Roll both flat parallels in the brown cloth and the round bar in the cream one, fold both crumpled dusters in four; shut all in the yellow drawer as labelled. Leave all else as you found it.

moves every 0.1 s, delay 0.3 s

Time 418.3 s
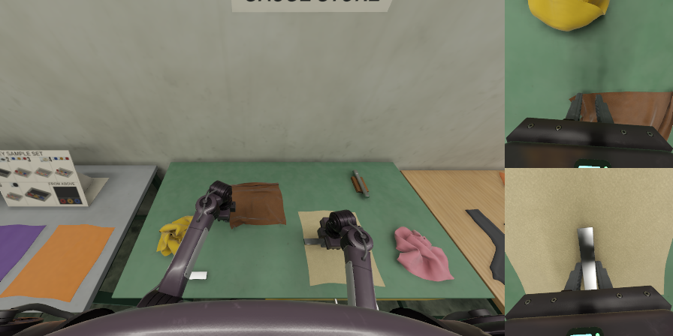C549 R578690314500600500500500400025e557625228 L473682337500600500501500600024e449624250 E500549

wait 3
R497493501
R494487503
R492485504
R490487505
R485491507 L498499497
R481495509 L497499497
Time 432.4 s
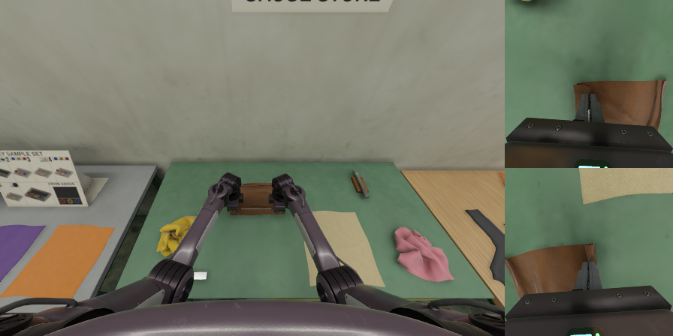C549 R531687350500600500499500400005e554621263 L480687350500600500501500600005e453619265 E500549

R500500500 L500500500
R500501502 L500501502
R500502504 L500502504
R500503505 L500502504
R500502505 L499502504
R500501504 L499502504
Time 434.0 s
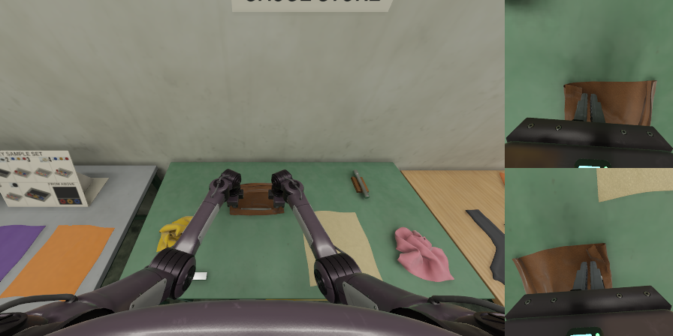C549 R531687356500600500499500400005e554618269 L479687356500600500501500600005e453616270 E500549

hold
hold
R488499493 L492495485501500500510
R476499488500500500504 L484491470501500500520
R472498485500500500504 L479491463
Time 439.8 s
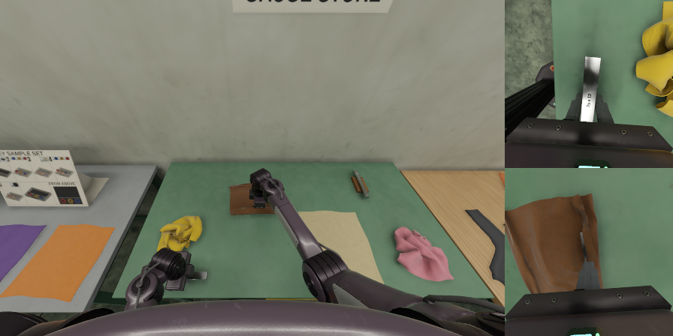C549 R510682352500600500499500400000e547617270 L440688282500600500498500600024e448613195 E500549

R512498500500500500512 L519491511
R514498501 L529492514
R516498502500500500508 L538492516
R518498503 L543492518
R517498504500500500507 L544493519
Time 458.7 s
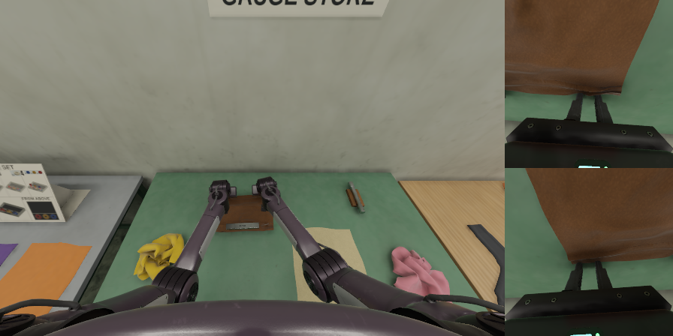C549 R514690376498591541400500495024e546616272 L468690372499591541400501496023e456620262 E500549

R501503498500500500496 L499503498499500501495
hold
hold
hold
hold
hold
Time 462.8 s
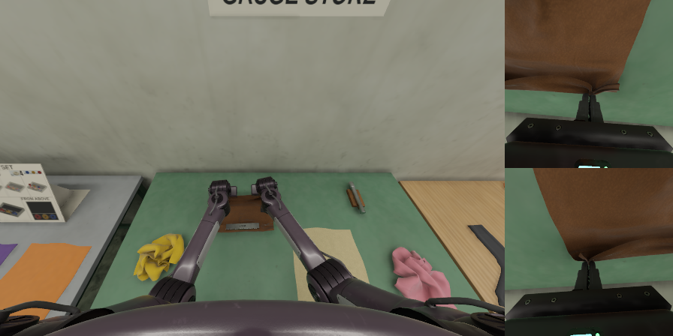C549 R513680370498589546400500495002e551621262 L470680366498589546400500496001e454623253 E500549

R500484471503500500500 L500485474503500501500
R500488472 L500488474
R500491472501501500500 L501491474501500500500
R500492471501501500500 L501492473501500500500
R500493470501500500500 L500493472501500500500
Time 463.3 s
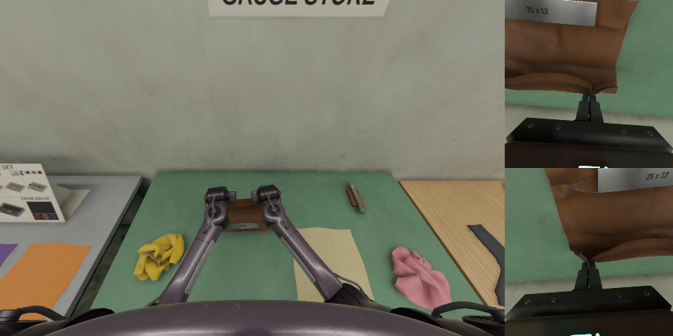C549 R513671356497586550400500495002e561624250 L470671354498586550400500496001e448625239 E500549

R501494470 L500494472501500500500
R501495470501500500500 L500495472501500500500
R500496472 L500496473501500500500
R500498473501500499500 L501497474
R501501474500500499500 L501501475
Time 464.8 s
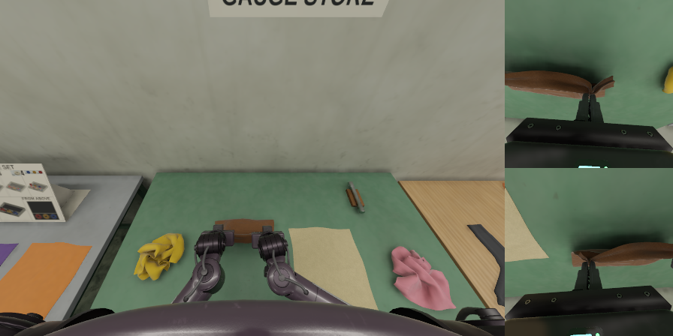C549 R515675314498588548400500495002e583621235 L471675315498588548400500496001e433619210 E500549

R501511485498500500500 L500511486498500500500
R501511487498500500500 L501511487497500500500
R500511488498500499500 L501511489
R500511489497500499500 L500511490498500500500
R500510491 L500510491498500499500
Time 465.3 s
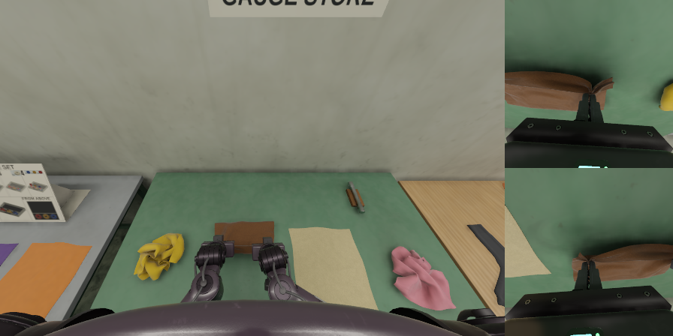C549 R515682305498590544400500495002e584620230 L471682307498590543400500496001e434617206 E500549

R500506495499500500500 L500506494498500499500
hold
hold
hold
hold
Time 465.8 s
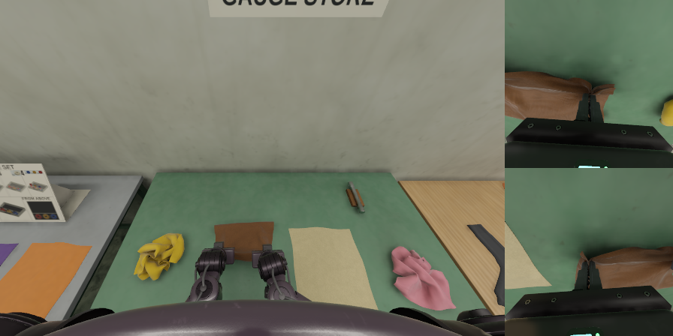C549 R515686302499591541400500495002e583620228 L471686303499591540400501496001e435617204 E500549

R500502498 L500502499
R500505498500500500528 L500505498500500500529
hold
R500500499
hold
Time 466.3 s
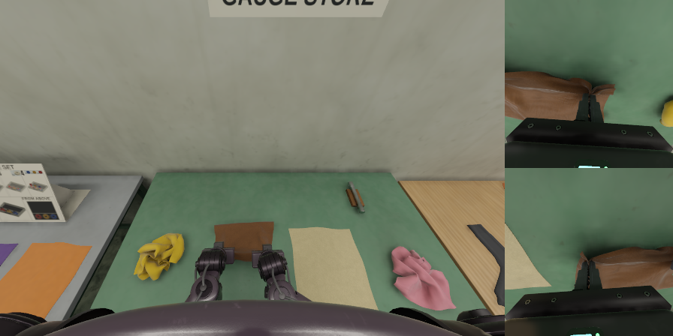C549 R515687301499591541400500495002e582620227 L471687303499591540400501496001e435617204 E500549

hold
hold
hold
hold
hold
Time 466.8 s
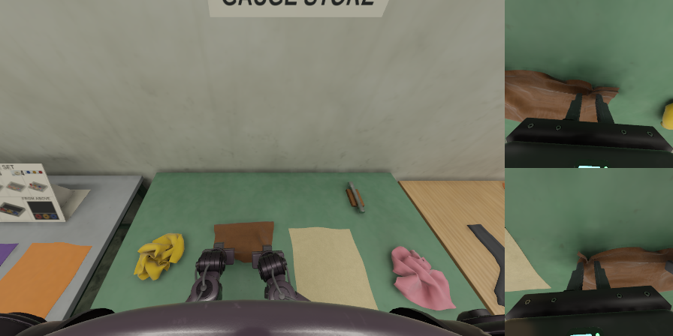C549 R515688301499591541400500495030e582620227 L471688303499592540400501496030e435617204 E500549

hold
hold
hold
hold
hold
hold
R500500499
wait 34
R500498499 L500499499
R501494499 L500494500
R501489500 L500488500
R502485501 L500485501
R503485501 L500485502
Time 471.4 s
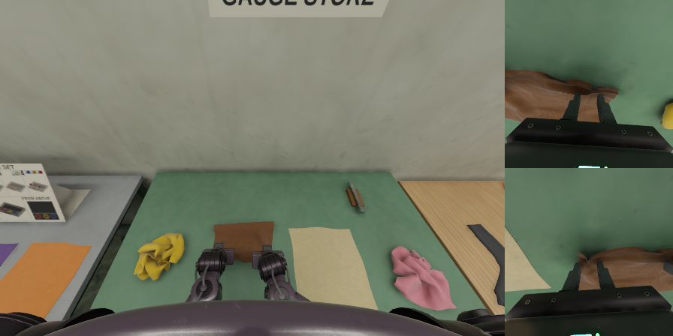C549 R515686301498591541400500495030e583620228 L471686303499591540400501496030e435617204 E500549

R505489500500499500500 L501489502500501501500
R506493501500498500500 L501493503500503501503
R509495501499496499500 L502495504499505502500
R511495502499494498500 L504495505498507502504
R513496502499492497500 L505496506497509503500
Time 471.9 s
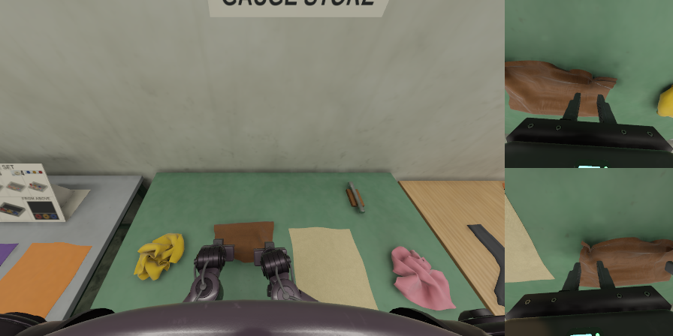C549 R517681302498591541400500494030e586619229 L472680305499592540400500498030e432617206 E500549

R514496503498490497500 L505496507497511504505
R515497503497489497500 L506497508497512504500
R516497503498488496500 L507497508496514504500
R517497503498487496500 L507497509496515504500
R517497504497486496500 L508497509496516504504
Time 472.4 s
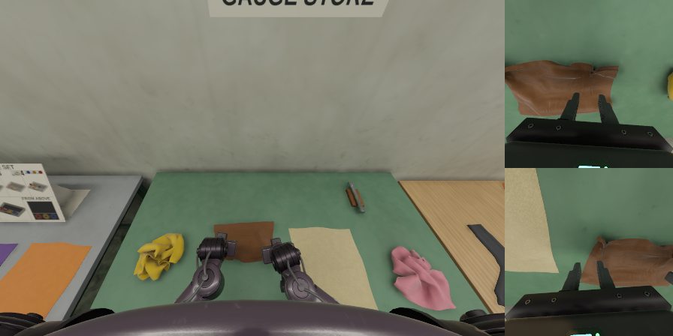C549 R524678304496593537403505477030e589617222 L474679309500593536402494516035e430620215 E500549

R517498504497485496500 L508498509495516505500
R517499504497485495500 L507498509495516505500
R515499504497485495500 L507498509496516504500
R513499504497485496500 L507498509496516504500
R512499504497486496500 L507499508496516505500
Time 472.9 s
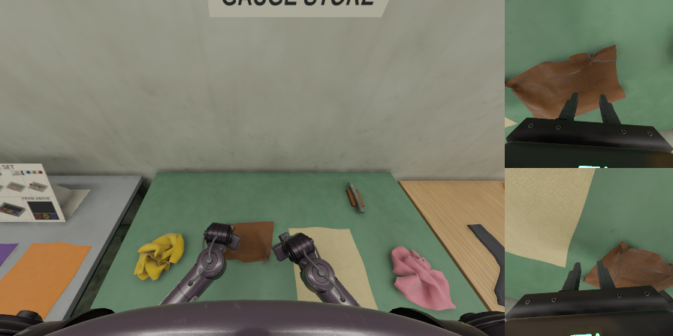C549 R535677307495595530415511449030e582617213 L479677315501597526414488549039e431623225 E500549

R510499505498486496500 L507499508496515504503
R507499506499486497500 L506500507496515503500
R506499506499486498500 L506500507496515502500
R506500507500485499500 L506500506496514501500
R505500507500485499500 L506500506497515501500
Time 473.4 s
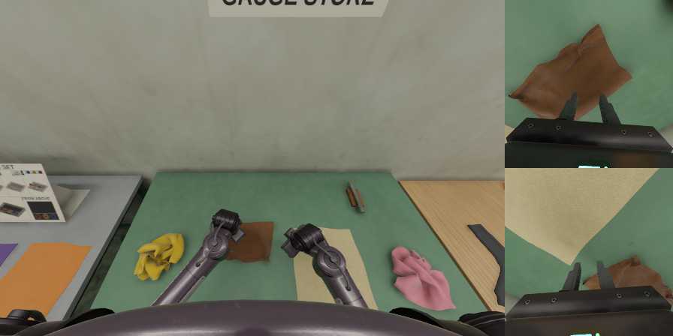C549 R540677310494597524431514429030e572619211 L482677319500598519431487571039e436624232 E500549

R504500507500484499500 L506501507497515501500
R504499509500483499500 L506502507496515502500
R504500509499483499500 L506501506496516502500
R503500509499483499500 L505502506496516501500
R502501509500483500500 L506502506496516501500
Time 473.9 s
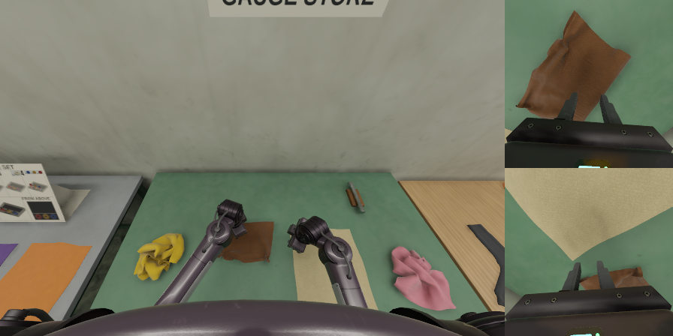C549 R543677315488597521460515410030e559622216 L486678324502599510458492590042e443625238 E500549

R502501509500483500500 L506503506496516502500
R501501509500482499500 L506503506496517502500
R501500510500483499500 L505503505496516501500
R501500506500490499500 L503501503498509501500
hold
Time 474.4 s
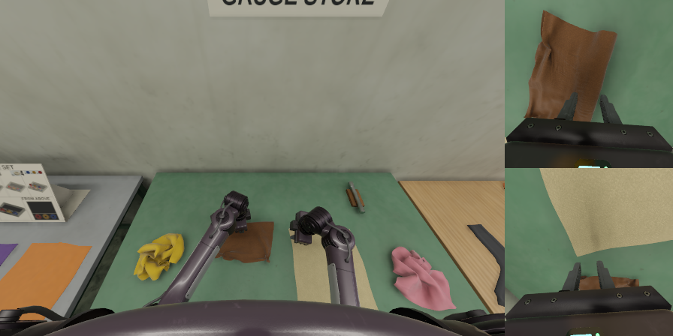C549 R544678321483597515493514401030e548624226 L490680328500600501489499599042e449625245 E500549

hold
R499499498500500500500
hold
hold
hold
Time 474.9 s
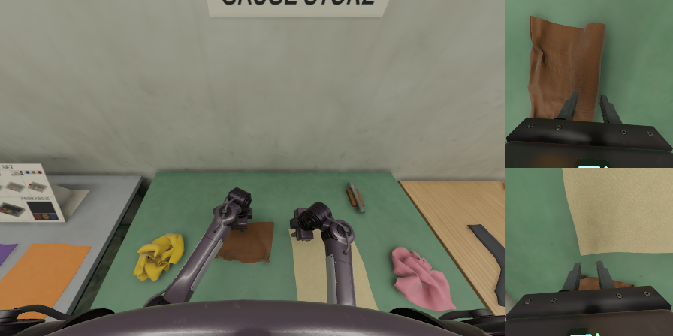C549 R544679322483597514499514401030e547624230 L490680328500600500494500600042e450624247 E500549

L499500500
R500499499
L499500499
hold
hold
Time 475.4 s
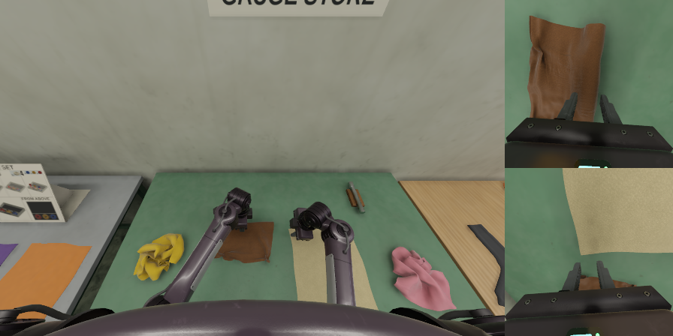C549 R545679322483598514499514401030e547624230 L490681328500600500493500600042e450624247 E500549

hold
L501503498500500500511
L501506497
L500509498
L500511499
L500512499
L500512499
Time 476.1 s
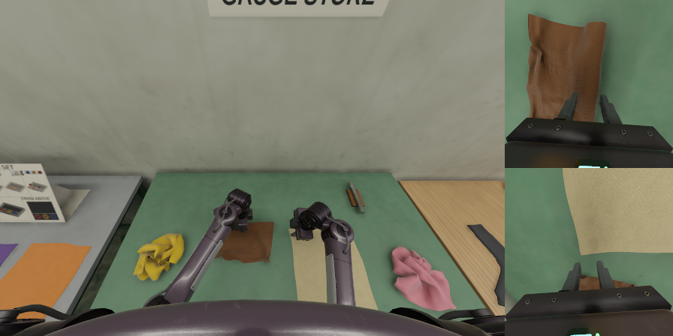C549 R544679322483598514499514401030e547624230 L490683328500600500493500600053e450624247 E500549

L499510499
L500506499
L500503499
hold
hold
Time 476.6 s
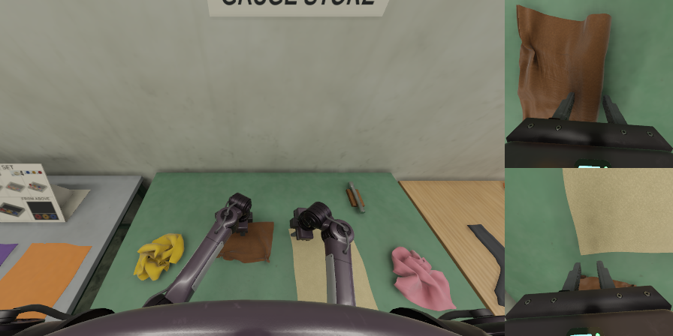C549 R544679322483598514499514401030e547624230 L490689328500600500493500600053e450624247 E500549

L499499499500500499495
hold
L500499499
hold
hold
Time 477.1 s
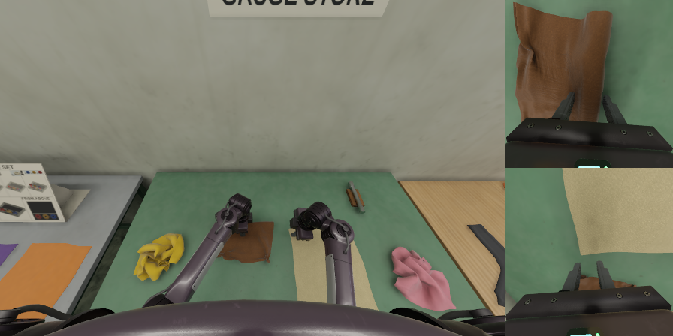C549 R544679322483598514499514401030e547624230 L490690328501600500493500600053e451624247 E500549

hold
L500499499500500500494
hold
hold
L499500500
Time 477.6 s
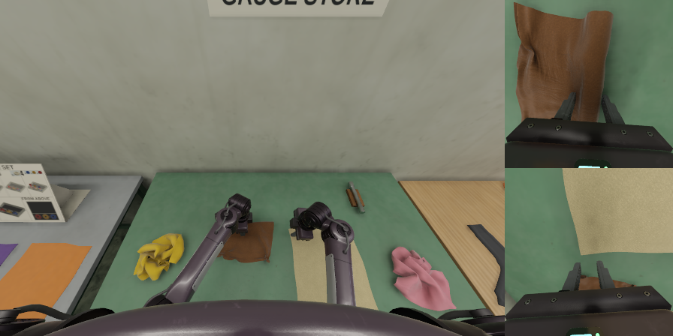C549 R544679322483598514499514401030e547624230 L490690328501600500493500600042e451624247 E500549

L499500500500500500495
hold
hold
L500499499501500500495
hold
hold
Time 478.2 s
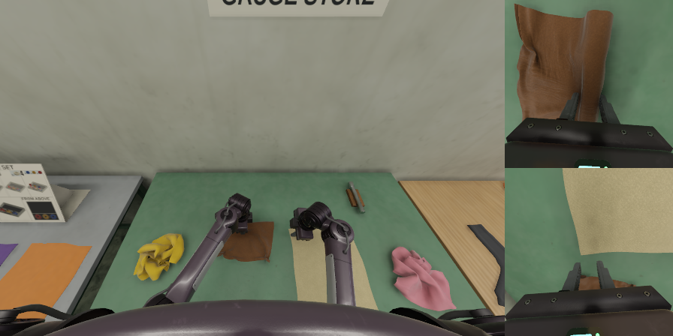C549 R544679322483598514499514401030e547624230 L490690328501600500493500600038e451624247 E500549

hold
L499500498
L499501498
L500502498
L500502498
L500502498
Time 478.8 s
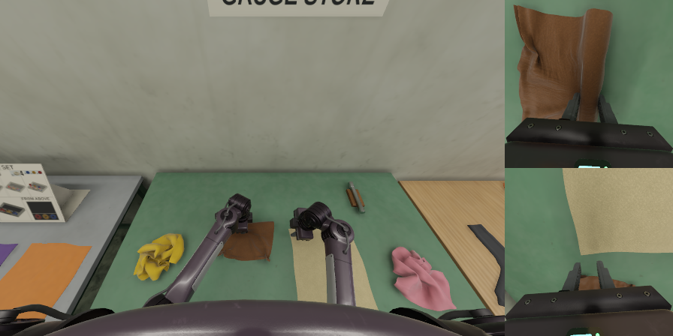C549 R544679322483598514499514401030e547624230 L490690328501600501493499600033e450624247 E500549

L499502498499501500490
L499502498499501500490
L500502498499500501490
hold
L499502497500500500490
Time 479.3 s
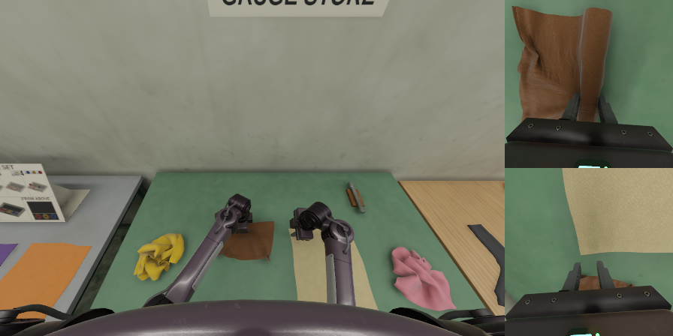C549 R544679322483598514499514401030e547624230 L490690329501600501494499600028e450624247 E500549

L499502497500500500490
L500502497499500500490
hold
hold
hold
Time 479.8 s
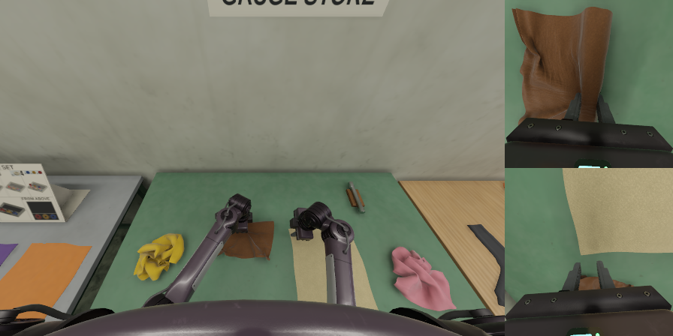C549 R545679322483598514499514401030e547624230 L490690329500600501493499600027e450624247 E500549

L499499497
L499496497
L500494498
L500491499
L500490500
L500490500
